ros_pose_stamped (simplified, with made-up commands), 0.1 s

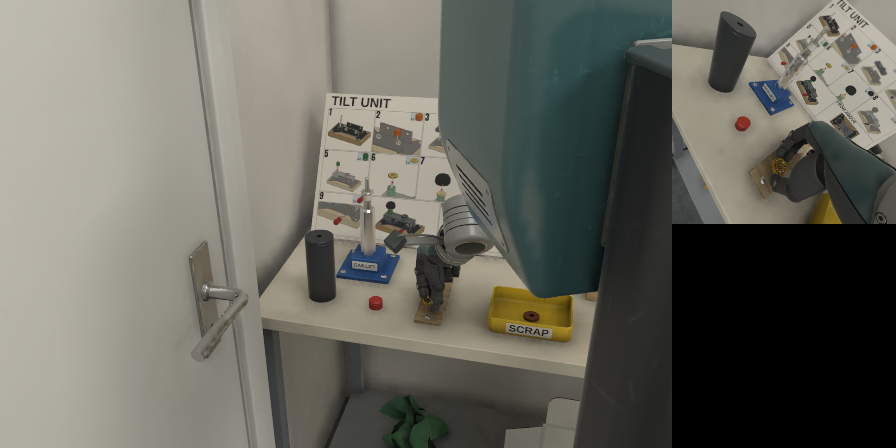R 502 -3 31, 3 1 -100, 100 0 3, 26, tips 15 26 125, 23 67 126, 6 68 126, -10 40 66, -22 40 59. Base. Camera -420 279 666, 88 -12 -46, -16 -99 -4
pose: {position: {x: 0.5021, y: -0.0031, z: 0.0311}, orientation: {x: 0.707, y: 0.707, z: 0.015, w: 0.009}}
gripper: {position: 0.0262}
thumb: {thumb_x: 0.0154, thumb_y: 0.0260, thumb_z: 0.1247}
index: {index_x: 0.0234, index_y: 0.0668, index_z: 0.1257}
middle: {middle_x: 0.0065, middle_y: 0.0676, middle_z: 0.1256}
ring: {ring_x: -0.0098, ring_y: 0.0402, ring_z: 0.0659}
little: {little_x: -0.0218, little_y: 0.0396, little_z: 0.0593}
base: {forward: 0.0000, left: 0.0000, turn_left: 0.000}

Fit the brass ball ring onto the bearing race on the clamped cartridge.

pose: {position: {x: 0.5022, y: -0.0030, z: 0.0311}, orientation: {x: 0.707, y: 0.707, z: 0.015, w: 0.009}}
gripper: {position: 0.0185}
thumb: {thumb_x: 0.0154, thumb_y: 0.0280, thumb_z: 0.1247}
index: {index_x: 0.0234, index_y: 0.0608, index_z: 0.1257}
middle: {middle_x: 0.0065, middle_y: 0.0615, middle_z: 0.1256}
ring: {ring_x: -0.0098, ring_y: 0.0402, ring_z: 0.0661}
little: {little_x: -0.0216, little_y: 0.0396, little_z: 0.0594}
base: {forward: -0.0002, left: -0.0001, turn_left: 0.000}
